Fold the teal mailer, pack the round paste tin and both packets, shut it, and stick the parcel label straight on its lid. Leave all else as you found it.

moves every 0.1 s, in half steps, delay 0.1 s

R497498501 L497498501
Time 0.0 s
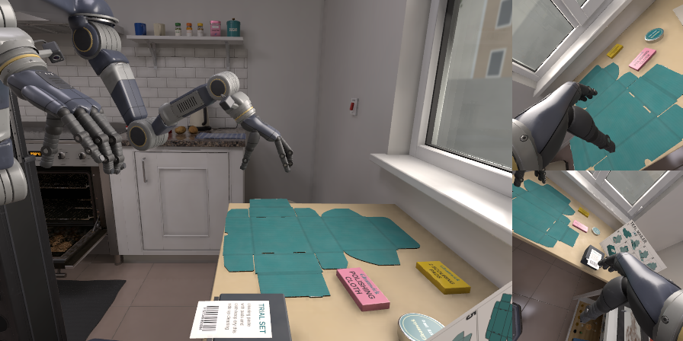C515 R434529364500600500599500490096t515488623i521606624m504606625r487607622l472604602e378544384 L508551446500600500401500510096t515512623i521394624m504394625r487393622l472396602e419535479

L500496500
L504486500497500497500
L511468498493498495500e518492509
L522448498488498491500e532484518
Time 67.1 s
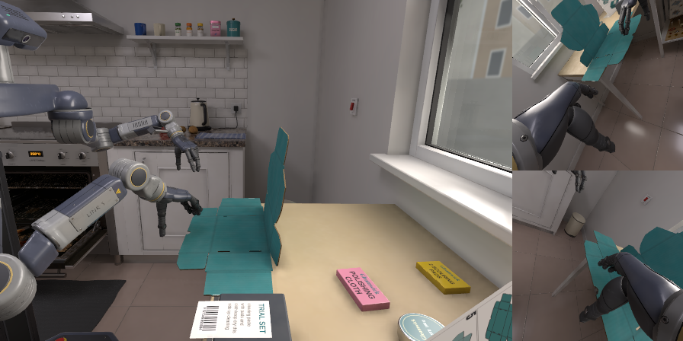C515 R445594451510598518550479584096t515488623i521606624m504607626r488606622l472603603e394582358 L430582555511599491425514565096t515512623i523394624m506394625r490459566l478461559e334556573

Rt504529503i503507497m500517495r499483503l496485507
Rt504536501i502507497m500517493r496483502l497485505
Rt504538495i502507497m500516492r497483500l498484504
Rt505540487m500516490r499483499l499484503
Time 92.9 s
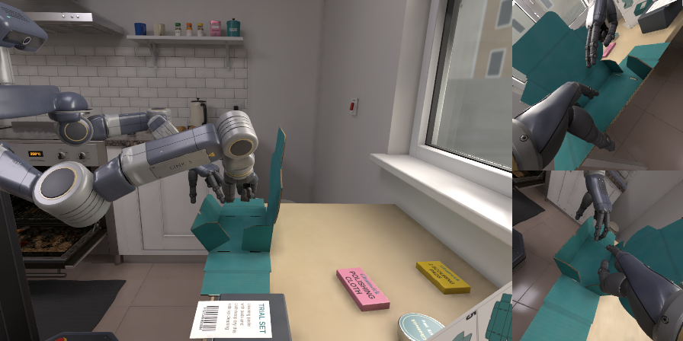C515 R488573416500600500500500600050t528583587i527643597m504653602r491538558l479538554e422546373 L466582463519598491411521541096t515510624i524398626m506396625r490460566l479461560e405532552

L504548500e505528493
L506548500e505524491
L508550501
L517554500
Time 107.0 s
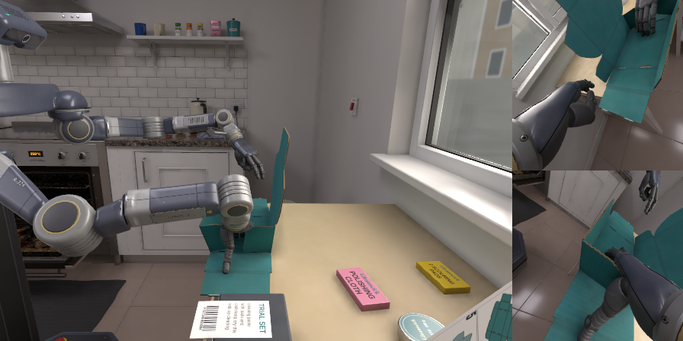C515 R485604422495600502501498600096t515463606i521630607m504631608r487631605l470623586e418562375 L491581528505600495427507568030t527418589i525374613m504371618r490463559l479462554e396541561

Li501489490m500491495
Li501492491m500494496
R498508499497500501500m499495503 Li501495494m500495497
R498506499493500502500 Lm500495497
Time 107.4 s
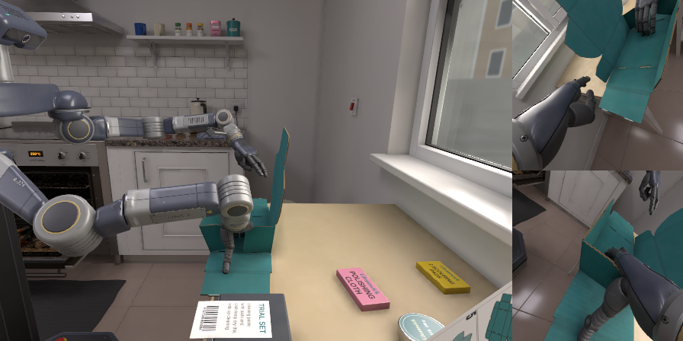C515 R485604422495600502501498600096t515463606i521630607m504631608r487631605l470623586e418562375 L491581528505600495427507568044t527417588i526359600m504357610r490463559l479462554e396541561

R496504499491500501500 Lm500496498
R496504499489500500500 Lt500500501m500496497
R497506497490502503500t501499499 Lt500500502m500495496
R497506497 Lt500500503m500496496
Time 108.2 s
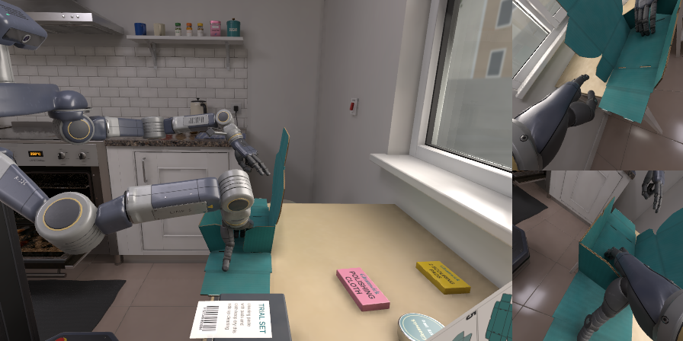C515 R485603422494600498502502600096t515464607i521630607m504631608r487631605l470623586e418561375 L491581528505600495427507568050t527417591i527357597m504347602r490463559l479462554e396541561

hold
Rt505505507
Rt505505504
R496508499496500500500t505505503
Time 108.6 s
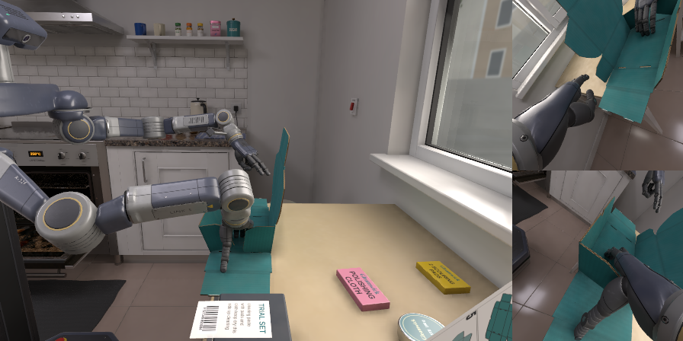C515 R485603422494600498502502600096t520469614i521630607m504631608r487631605l470623586e418560376 L491581528505600495427507568050t527417587i527357597m504347602r490463559l479462554e396541561

R496510500t505504502
hold
Rt505501501
Rt504500500
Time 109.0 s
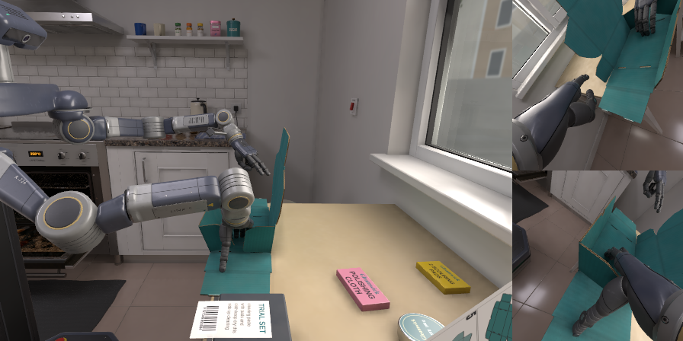C515 R485602422495600497501503600096t524471616i521630607m504631608r487631605l470623586e418560376 L491581528505600495427507568050t527416587i527357597m504347602r490463559l479462554e396541561

Rt504499499
Rt504500499
Rt504500500
Rt504500500
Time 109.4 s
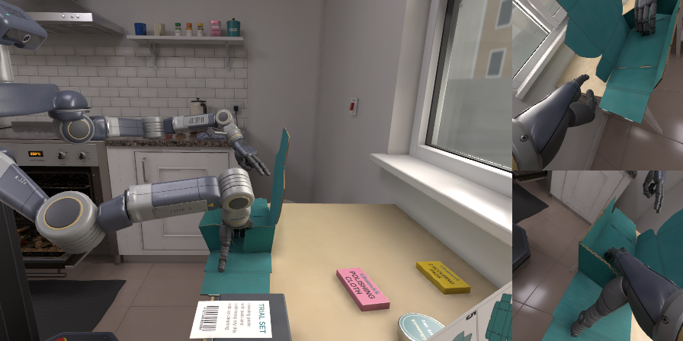C515 R485602422495600497501503600096t527470615i521630607m504630608r487631605l470623586e418560376 L491581528505600495427507568050t527417587i527357597m504347602r490463559l479462554e396541561

R496508499495502502500t504500500
R496506499491502501500
R496504499489500500500t515501498l500501499
R496504499489500502500t515501498
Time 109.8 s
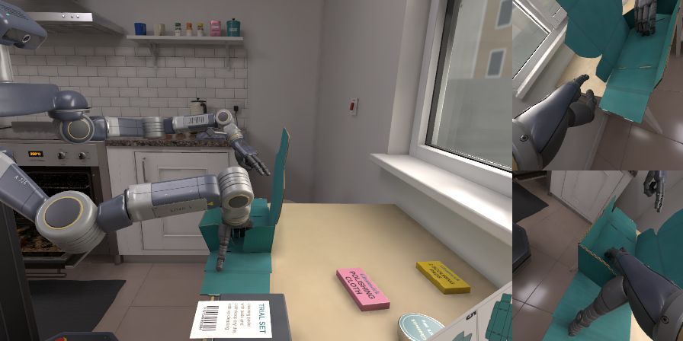C515 R485602422495600495501505600096t533470614i521630607m503630608r487631605l470623586e418560376 L491581528505600495427507568050t527417587i527357597m504347602r490463559l479462554e396541561

R498504499489500502500t514501498
Rt512501497
R497508497t514500495
Rt515500494
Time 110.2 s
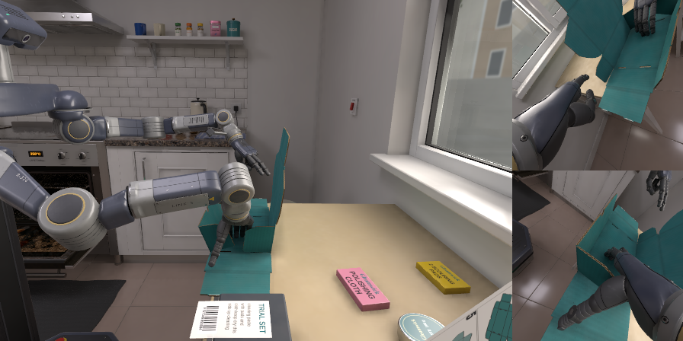C515 R485601422495600492501508600096t553471610i521630607m504630608r487631605l470624585e419559376 L491581528505600495427507568050t527417587i527357597m504347602r490463559l479462554e396541561

Rt512501495
Rt512499492
Rt513499491
Rt510499493
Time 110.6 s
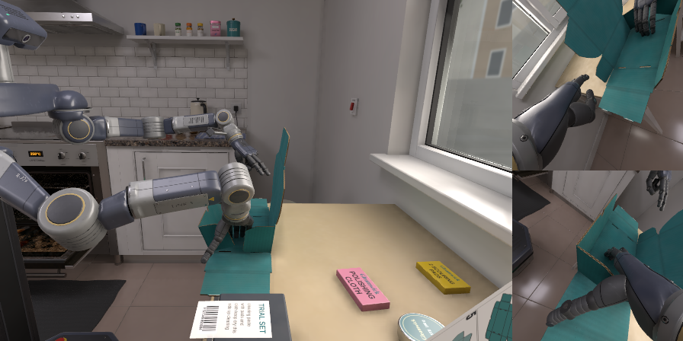C515 R485601422495600492501508600096t567471603i521630607m504630608r487631605l470624585e419559376 L491581528505600495427507568050t527416587i527357597m504347602r490463559l479462554e396541561

Rt509501494
Rt512502492
Rt512503491
Rt511502491
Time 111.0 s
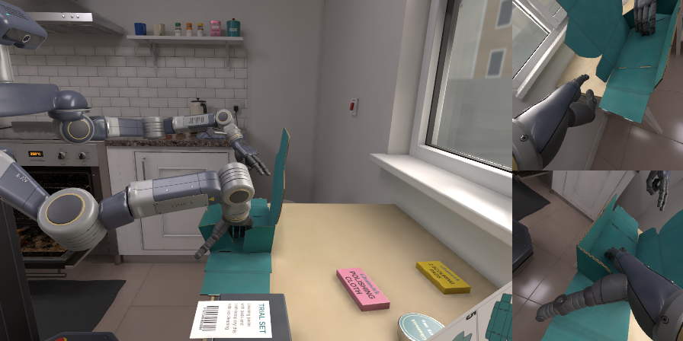C515 R485601422495600492501508600096t585475593i521630607m504630608r487631605l470624585e419559376 L491581528505600495427507568050t527416587i527357597m504347602r490463559l479462554e396541561

Rt512502488
Rt510503490
Rt511504487
Rt511504486
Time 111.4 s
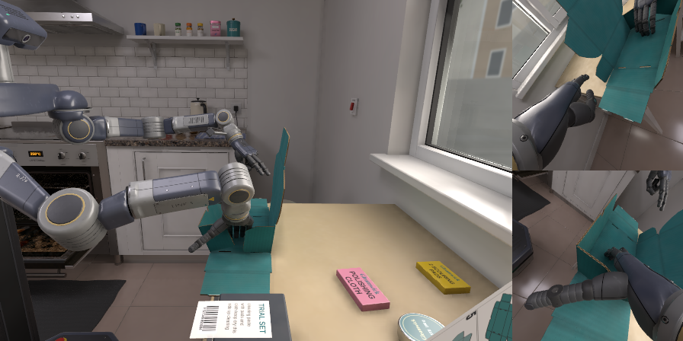C515 R485601422495600492501508600096t597478581i521630607m504630608r487631605l470624585e419559376 L491581528505600495427507568050t527417587i527357597m504347602r490463559l479462554e396541561

Rt509504488
Rt508504488
Rt507511495
Rt509524494
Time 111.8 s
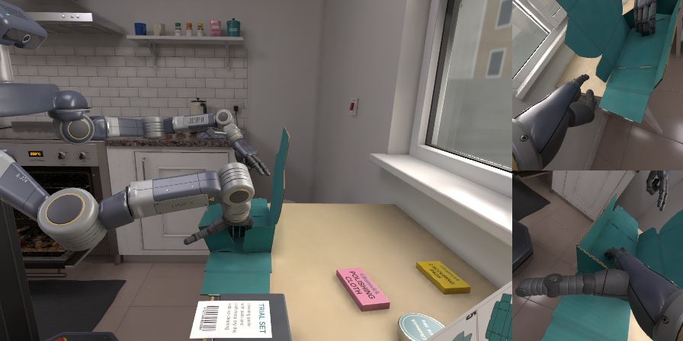C515 R485601422495600492501508600096t609485566i521630607m504630608r487631605l470624585e419559376 L491581528505600495427507568050t527417587i527357597m504347602r490463559l479462554e396541561

Rt506527498
Rt503520499
hold
hold
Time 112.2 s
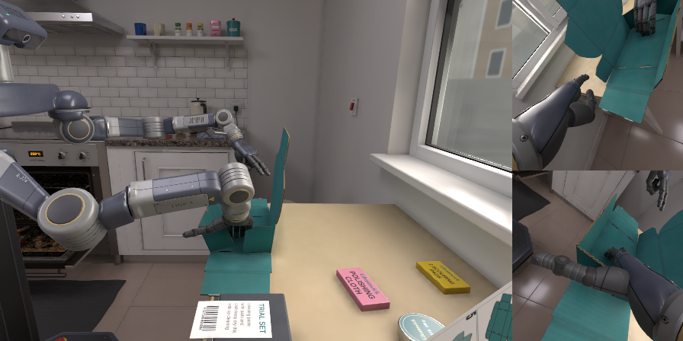C515 R485601422495600492501508600096t617514563i521630607m504630608r487631605l469624585e419559376 L491581528505600495427507568050t527417587i527357597m504347602r490463559l479462554e396541561

hold
Rl501500500
hold
hold
R497512497497500501500
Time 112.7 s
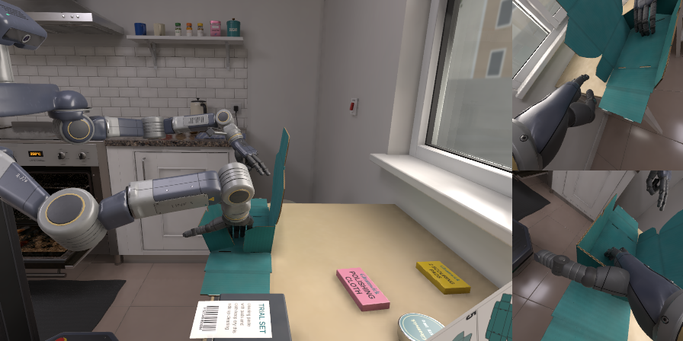C515 R485601422495600492501508600096t617516564i521630607m504630608r487631605l468624585e419559376 L491581528505600495427507568050t527417587i527357597m504347602r490463559l479462554e396541561

R497514497501500503500
R497514497504500501500
R497514497504500501500
R497512497
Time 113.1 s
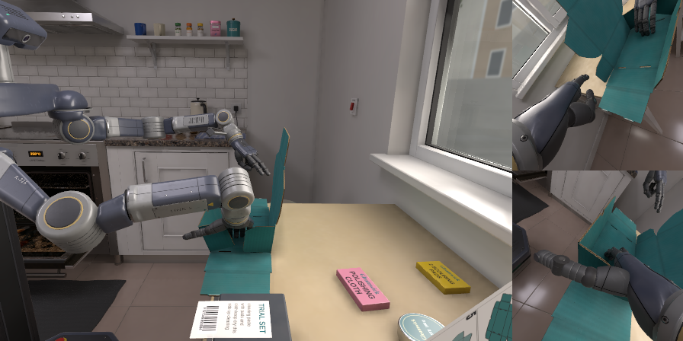C515 R485603422495600497501503600096t617516564i521630607m504630608r487631605l468624585e418560376 L491581528505600495427507568050t527416587i527357597m504347602r490463559l479462554e396541561

hold
hold
Rt497505504
Rt494515508
Rt492518508
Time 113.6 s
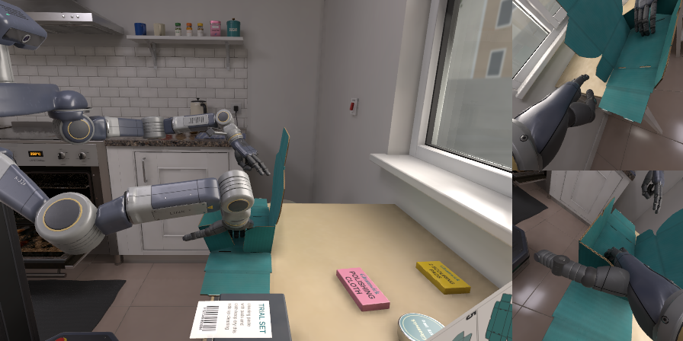C515 R485603422495600499501501600096t616517565i521630607m504630608r487631605l468624585e418561376 L491581528505600495427507568050t527416587i527357597m504347602r490463559l479462554e396541561

Rt492517506
hold
hold
hold
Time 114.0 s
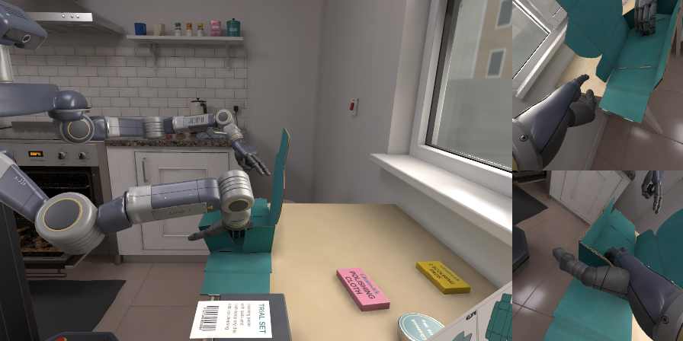C515 R485603422495600499501501600078t607537574i521630607m504630608r487631605l468624585e418561376 L491581528505600495427507568050t527417587i527357597m504347602r490463559l479462554e396541561

hold
hold
Rt499504501
Rt491519506
Rt485525506
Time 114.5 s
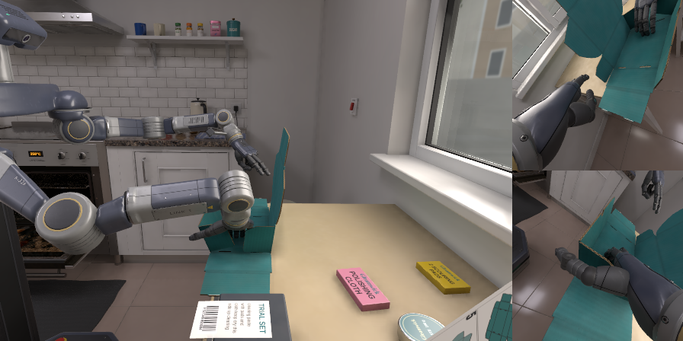C515 R485603422495600499501501600076t606539574i521630607m504630608r487631605l468624585e418561376 L491581528505600495427507568050t527417587i527357597m504347602r490463559l479462554e396541561

Rt483525505
Rt488515502
Rt485515501
Rt484514501
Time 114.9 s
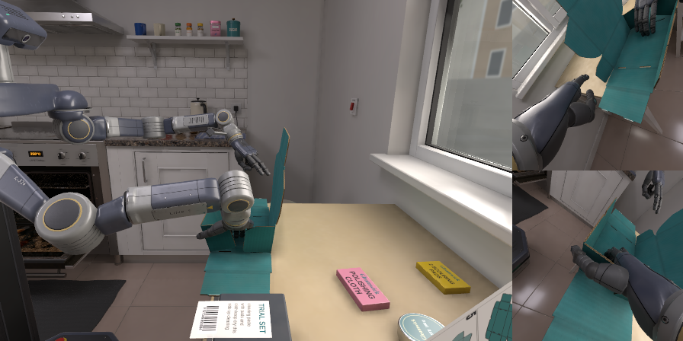C515 R485603421495600499501501600052t591564581i521630607m503631608r487631605l468624585e418561376 L491581528505600495427507568050t527417587i527357597m504347602r490463559l479462554e396541561

Rt484513500
Rt486510500
Rt492504500
Rt500498500
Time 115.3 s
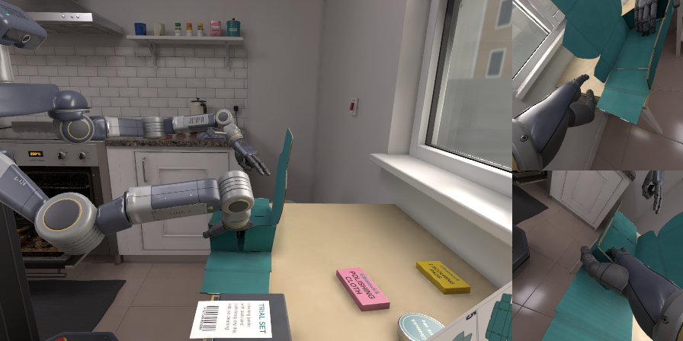C515 R485603421495600499501501600039t577576581i521630607m502631608r487631605l468624585e418561376 L491581528505600495427507568050t527417587i527357597m504347602r490463559l479462554e396541561

hold
L503504499
Rt512493496l499500500 L524534494
Rt513490494l499500500 L547568488500502500500
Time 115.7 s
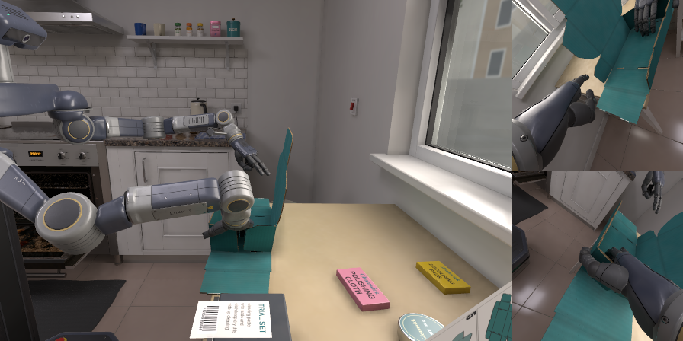C515 R485603422495600499501501600041t577574581i521630607m503630608r487631605l468624585e418561376 L492582528505600495427507568050t527417587i527357597m504347602r490463559l479462554e398543559

Rt509490495l499500500 L558586483
Rt501498499l501500500 L556582476
Rt496504503l501500500 L545560453501502498500
Rt494507503 L532536433e537508448
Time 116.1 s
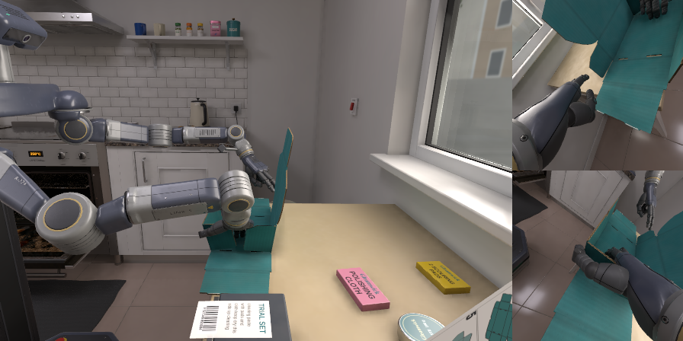C515 R485603422495600499501501600050t588565576i521630607m504630608r487631605l467624585e418561376 L503598524504600495428507569050t527416587i527357597m504347602r490463559l479462554e407548548

Rt486510503 L509516452
Rt488508503 L485502488503502499500
Rt492505501 L447486506505508504500i502499499
Rt495502499 L418476508511516511500
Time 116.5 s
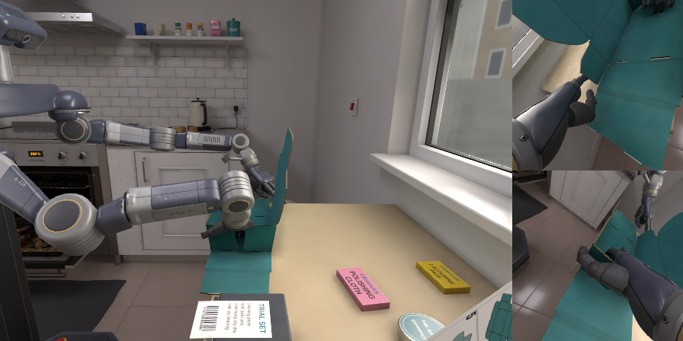C515 R485603422495600499501501600043t578573581i521630607m503631608r487631605l468624585e418561375 L506603516505600496428507569050t527417587i525357597m504347602r490463559l479462554e410550544

Rt499499499 L430476499511518511500i503500499
Rt501496498 L457482488509518510500i504500499
L473484481510520508500e513476494
Rt508499498 L476484478510520508500i502500500
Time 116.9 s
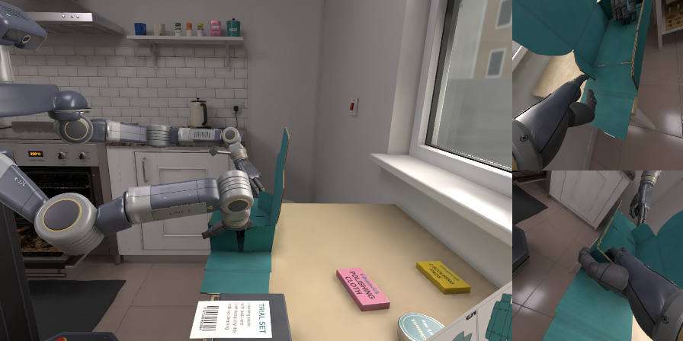C515 R485603422495600499501501600044t577571579i521630607m503630608r487631605l468624585e418561375 L491598516497600504439495579050t527417587i528356596m504347602r490463559l479462554e404546552

Rt507501498 L473482458512518509500i500501501
Rt503503500 L473480434512516509500i498501502
Rt497503501 L486484429512514509500i497501503
Rt493505500 L504488433512510507500i497501502e545474448
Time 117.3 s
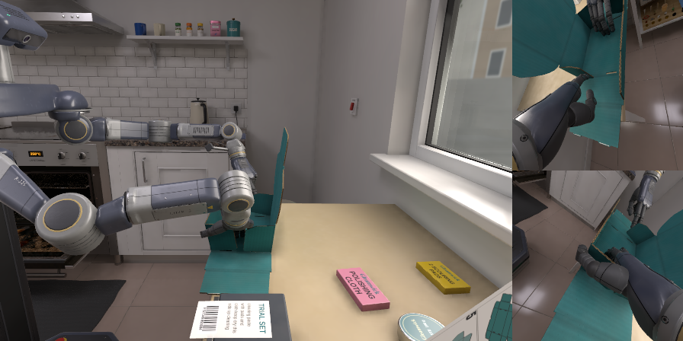C515 R485603422495600499501501600044t584571578i521630607m503631608r487631605l468624585e418561375 L486594506493599513450485585050t527417587i527357597m504347602r490463559l479462554e408542548

Rt497501500 L515492442511502506500i498500500
Rt501498499 L519494449509496505500i501498497m501498499
Rt504494498 L524498458509494505500i502496494m502497497
Rt507491498 L529498464507494505500i502495494
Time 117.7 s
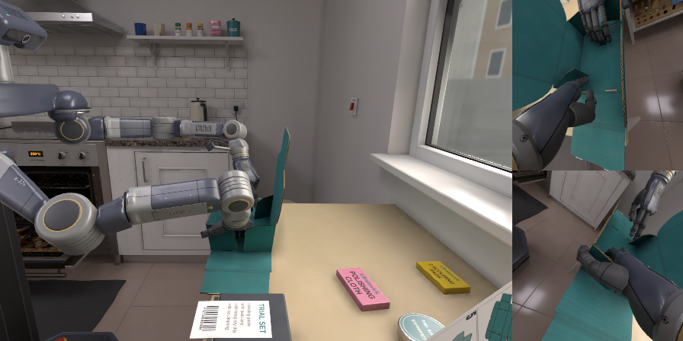C515 R485603422495600499501501600043t581572578i521630607m503631608r487631605l468624585e418561376 L489593495488597520452477584049t527417587i525359600m504347603r490463559l479462554e414538540

Rt508490497 L522498476506496502500m502498497
Rt501497500 Li501497496m500499497
Rt494505502 L501500498i501500500m498500499
Rt491509503 L499500502500498500500i500501501m496501500
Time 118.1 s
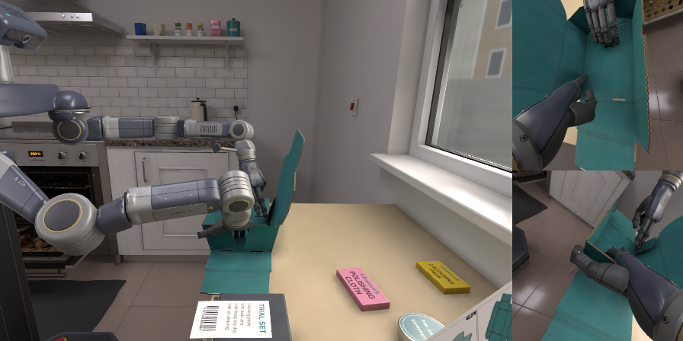C515 R485603422495600499501501600053t588563576i521630607m503631608r487631605l468624585e418561376 L493593490486596524450472582052t527416587i527354594m506346600r490463559l479462554e419537530

Rt484514503 Li500502502m494501502
Rt479516502 Lm494504505
Rt479515500 Li500501501m496505507
Rt486509499 Lm499505506
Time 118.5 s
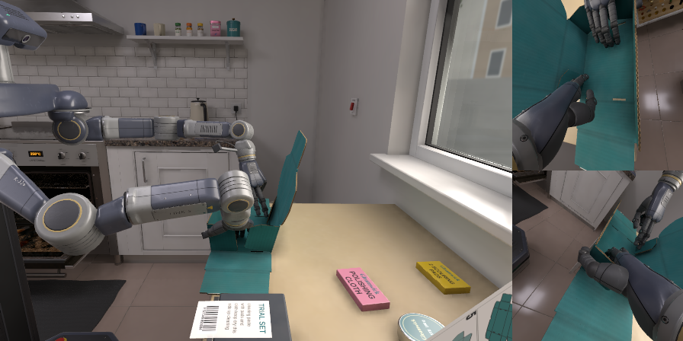C515 R485603422495600499501501600040t574575580i521630607m503631608r487631605l468624585e418561376 L493593490485596524449472581050t527417587i527356596m502347602r490463559l479462554e419537530

Rt497500500 L498500499m503501502
Rt509490500 Lm507497496
Lm509494493
Rt523487495 Lm507495493
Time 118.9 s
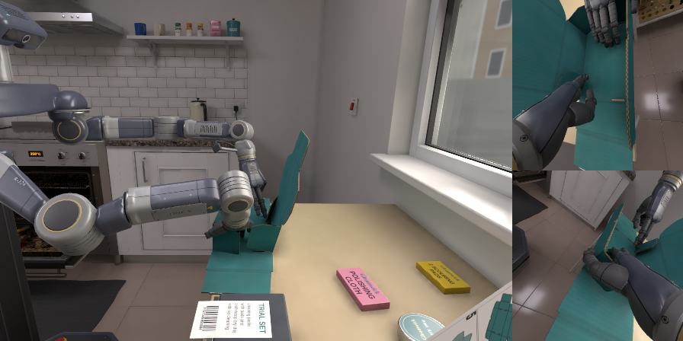C515 R485603422495600499501501600037t568578580i521630607m502631608r487631605l468624585e418561375 L493593490485596524449472581048t527417587i527357597m504350607r490463559l479462554e419537530

Rt522486494 Lm503495493
Rt511496496 Lm496495493
Rt498503502 Lm490495493
Rt493507504 Lm486495493
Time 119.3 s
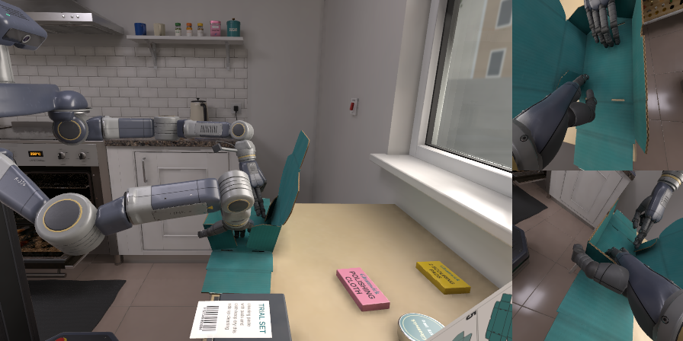C515 R485603422495600499501501600051t591564576i521630607m503631608r487631605l468624585e418561376 L493593490485596524449472581049t527416587i527357597m509347603r490463559l479462554e419537530

Rt494505503 Lm486495493
Rt495503501 Lm490496493
Rt498499502 Lm499495493
Rt502494501 Lm510497495
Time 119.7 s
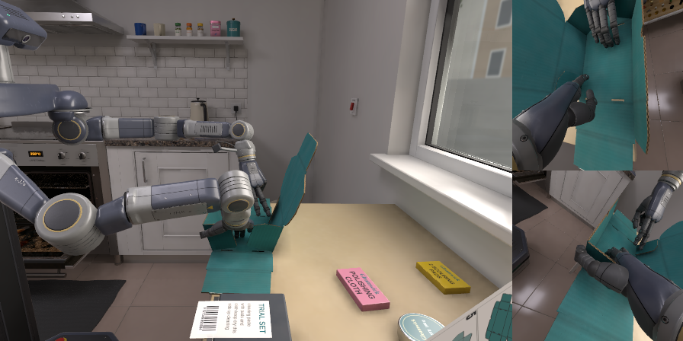C515 R485603422495600499501501600046t585569579i521630607m502631608r487631605l468624585e418561376 L493593490485596524449472581052t527417587i527357597m495344597r490463559l479462554e419537530

Rt507490498 Lm514499499
Rt505493498 Lm514504504
Rt498502499 Lm513511512
Rt494507501 Lm507510511
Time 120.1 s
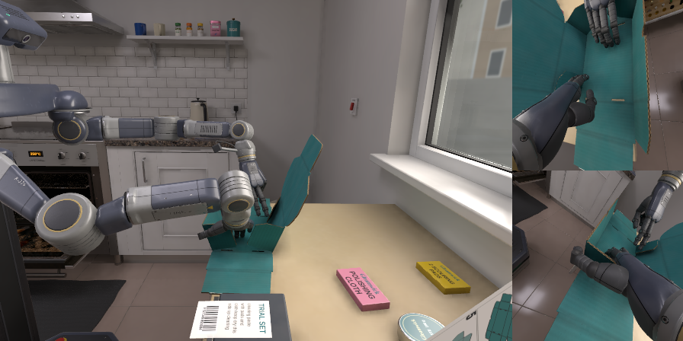C515 R485603422495600499501501600054t590561578i521630607m503631608r487631605l468624585e418561376 L493593490485596524449472581052t527417587i527357597m510344597r490463559l479462554e419537530

Rt492509501 Lm497505508
Rt496506501 L494500504498502499500m487505507
Rt491509500 L479500522495504496500m487501502
Rt488510499 L462500544491508495500m487496495
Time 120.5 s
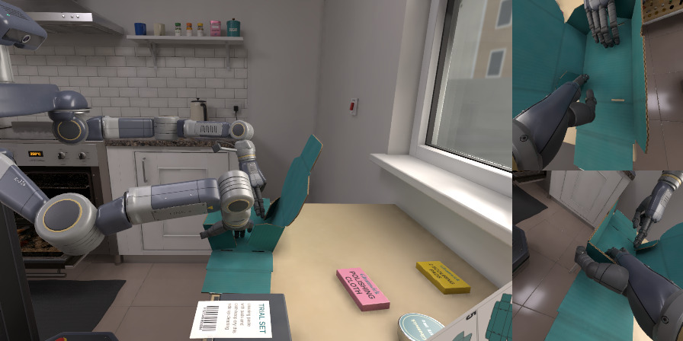C515 R485603421495600499501501600047t584568579i521630607m502631608r487631605l468624585e418561376 L493593490486596523450473582048t527417587i527357597m509351608r490463559l479462554e418537531

Rt489508500 L462502561488506493500m489493490e457514574
Rt493504499 L474506569486502493500m500494493e457518563
Rt499499499 L492512578486494493500m506498498e460524549
Rt504494498 L507516579486488493500m508500501e468524535
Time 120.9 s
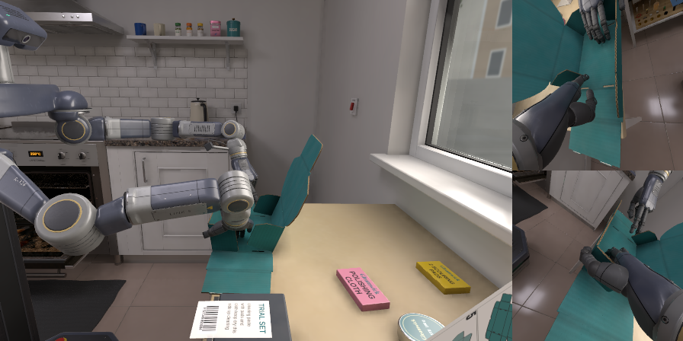C515 R485603422495600499501501600039t574576579i521630607m502631608r487631605l468624585e418561375 L486594504492599514451484586050t527416587i527357597m498346601r490463559l479462554e407542549

L506512551491490495500e480520518
Rt507496501 L502502518e494506504
Rt504499500 L500498500m501500500
Rt500501500
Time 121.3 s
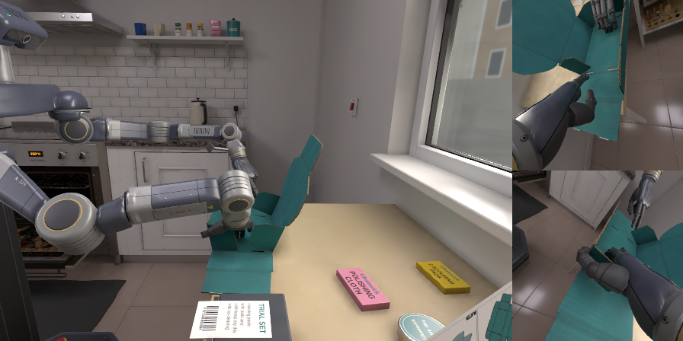C515 R485603422495600499501501600044t579571578i521630607m503630608r487631605l468624585e418561375 L488596513495600508446490583050t527417587i527357597m504347602r490463559l479462554e405544552

Rt496503499
L503500499500498500500
Rt497501499 L526508499495494496500
Rt497502499 L554516499492490493500
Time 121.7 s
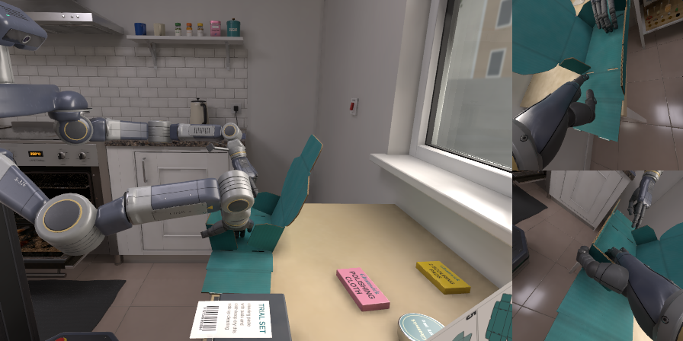C515 R485603422495600499501501600043t579572578i521630607m502631608r487631605l468624585e418561375 L488596513495599508445490583050t527417587i527357597m504347602r490463559l479462554e405544552

Rt496502499 L566520499490488492500
Rt496503499 L566522495491488490500
Rt496503500 L559522479491488490500
L551520459489488489500
